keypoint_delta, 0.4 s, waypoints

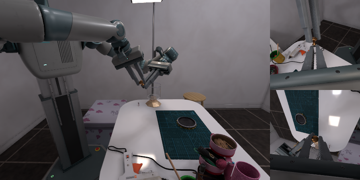R 23 184 600, 39 85 35, -92 34 21, 23. L 45 214 620, -62 53 -57, -68 0 74, 8. Camera 1272, -1 36 93, 100 3 0

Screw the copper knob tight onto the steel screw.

R500500500478509503521491498 L500500500506500494496500505
